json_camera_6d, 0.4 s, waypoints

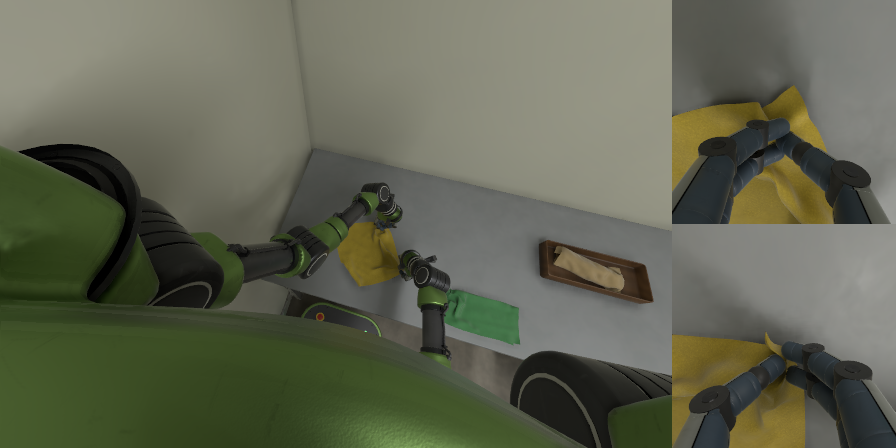R 256 170 929, 3 33 94, 30 90 -33, 0, tips 0 -7 146, 12 7 148, -12 7 147. L 198 10 1010, 0 41 91, 96 26 -12, 0, tips 0 2 145, 12 -4 147, -12 -6 146. Base. Head 18 66. Camera 1764, 0 -41 -91
{"right": {"position": [0.256, 0.170, 0.929], "rotation": [0.954, -0.291, 0.074, 0.299, 0.897, -0.327], "gripper": 0.000, "thumb": [0.000, -0.007, 0.146], "index": [0.012, 0.007, 0.148], "middle": [-0.012, 0.007, 0.147]}, "left": {"position": [0.198, 0.010, 1.010], "rotation": [0.286, -0.875, 0.390, 0.958, 0.260, -0.118], "gripper": 0.000, "thumb": [0.000, 0.002, 0.145], "index": [0.012, -0.004, 0.147], "middle": [-0.012, -0.006, 0.146]}, "base": [0.000, 0.000, 0.000], "head": [0.310, 1.145]}

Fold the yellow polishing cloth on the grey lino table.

{"right": {"position": [0.255, 0.166, 0.926], "rotation": [0.954, -0.292, 0.072, 0.299, 0.896, -0.328], "gripper": 0.000, "thumb": [0.000, 0.003, 0.141], "index": [0.012, -0.004, 0.143], "middle": [-0.012, 0.001, 0.144]}, "left": {"position": [0.198, 0.008, 1.001], "rotation": [0.280, -0.876, 0.393, 0.960, 0.255, -0.115], "gripper": 0.000, "thumb": [0.000, 0.005, 0.146], "index": [0.012, -0.004, 0.146], "middle": [-0.012, -0.007, 0.147]}, "base": [0.000, 0.000, 0.000], "head": [0.310, 1.145]}
